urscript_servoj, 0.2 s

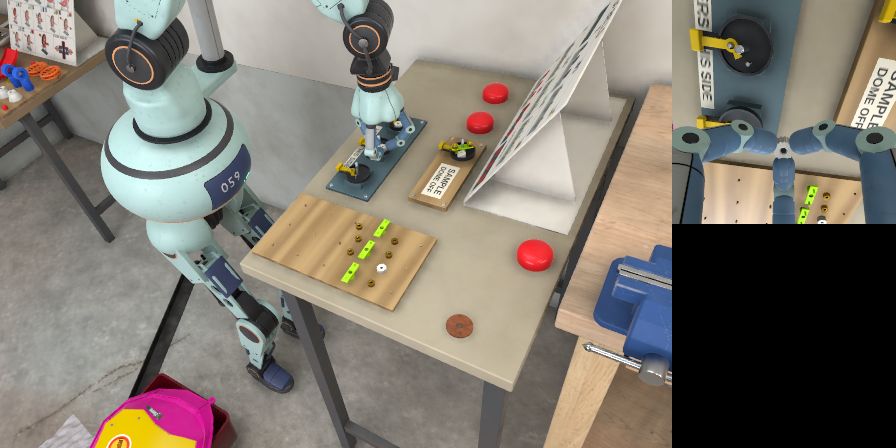R joints -14 22 118 -4 33 40, 399 101 71, 0 -1 -100, 92 -38 0, 13, tips 0 -15 132, 12 7 132, -12 7 132. Torso joints 287. Base. Camera 820 -603 744, -44 54 -72, 86 49 -16
servoj([-0.2430, 0.3907, 2.0621, -0.0692, 0.5722, 0.6926])
rq_move(233)
set_thumb([0.000, -0.015, 0.132])
set_index([0.012, 0.007, 0.132])
set_middle([-0.012, 0.007, 0.132])
set_torso([0.287])
set_base([0.000, 0.000, 0.0000])

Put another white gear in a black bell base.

servoj([-0.3425, 0.3813, 2.1171, -0.0829, 0.5362, 0.7002])
rq_move(255)
set_thumb([0.000, -0.013, 0.130])
set_index([0.009, 0.005, 0.130])
set_middle([-0.010, 0.005, 0.130])
